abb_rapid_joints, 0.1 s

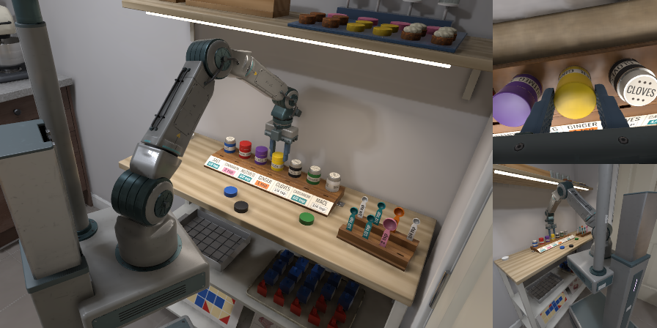R joints -31 41 -20 85 15 56 -13, 613 178 926, 1 0 -100, 34 -94 1, 45. Torso joints 497. Base. Camera -134 -684 1544, 50 71 -50, 84 -55 6
MoveAbsJ [-30.8,40.9,-19.7,85.2,15.1,55.9,-12.7], vmax, fine, tool0;
g_MoveTo 45.1;
Set_torso [496.8];
Set_base [0.0,0.0,0.0];

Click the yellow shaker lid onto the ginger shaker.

MoveAbsJ [-30.7,42.1,-19.5,85.3,15.2,54.9,-12.7], vmax, fine, tool0;
g_MoveTo 35.0;
Set_torso [495.6];
Set_base [0.1,0.0,0.0];
